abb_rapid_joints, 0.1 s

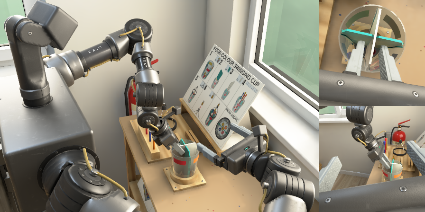R joints 56 51 -43 110 -43 42 -120, 474 -138 367, -14 99 -7, 98 15 14, 110. L joints 102 14 -122 127 -67 -40 12, 501 126 135, 54 -8 -83, -15 -99 0, 25. Torso joints 826. Base. Camera 0 -780 947, 36 77 -52, 90 -43 -2
T_ROB_R: MoveAbsJ [56.2,51.0,-42.9,109.6,-43.1,42.4,-119.6], vmax, fine, tool0;
T_ROB_R: g_MoveTo 110.0;
T_ROB_L: MoveAbsJ [102.4,14.2,-121.5,127.4,-67.0,-39.5,12.3], vmax, fine, tool0;
T_ROB_L: g_MoveTo 25.1;
Set_torso [826.1];
Set_base [0.0,0.0,0.0];

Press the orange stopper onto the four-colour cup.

T_ROB_L: MoveAbsJ [103.2,14.3,-121.2,127.8,-67.2,-38.8,12.7], vmax, fine, tool0;
Set_base [-0.1,0.0,0.0];
